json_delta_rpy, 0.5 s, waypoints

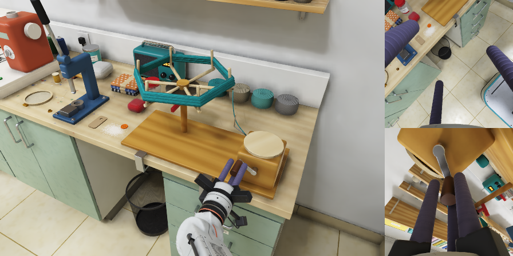R 768 -407 890, 100 0 0, 0 0 -100, 29. L 501 199 1125, 62 -47 -63, -62 -79 -2, 116. Camera 227 -542 1452, 70 36 -61, 45 -89 0

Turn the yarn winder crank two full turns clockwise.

{"right": {"position": {"x": 1.1, "y": -2.7, "z": 3.7}, "rotation": {"roll": 0.0, "pitch": -0.1, "yaw": 0.0}, "grip": 0.18}, "left": {"position": {"x": 0.0, "y": 0.1, "z": 0.0}, "rotation": {"roll": 0.1, "pitch": 0.0, "yaw": 0.0}}}
